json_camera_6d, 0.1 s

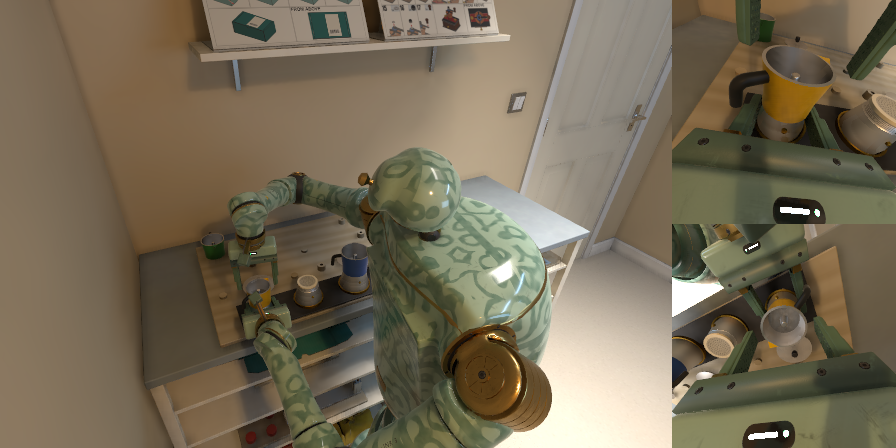R -202 147 978, 0 85 53, -97 12 -20, 80. L -201 216 1018, -33 -21 92, 94 -19 30, 60. Base. Camera 1637, 0 -85 -53
{"right": {"position": [-0.202, 0.147, 0.978], "rotation": [0.232, 0.515, -0.825, -0.973, 0.123, -0.197], "gripper": 0.080}, "left": {"position": [-0.201, 0.216, 1.018], "rotation": [-0.111, -0.958, -0.263, 0.936, -0.190, 0.296], "gripper": 0.060}, "base": [0.000, 0.000, 0.000]}

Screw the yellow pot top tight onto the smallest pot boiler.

{"right": {"position": [-0.201, 0.146, 0.977], "rotation": [0.642, 0.406, -0.651, -0.767, 0.342, -0.543], "gripper": 0.080}, "left": {"position": [-0.202, 0.219, 1.018], "rotation": [-0.114, -0.960, -0.257, 0.935, -0.191, 0.299], "gripper": 0.046}, "base": [0.000, 0.000, 0.000]}
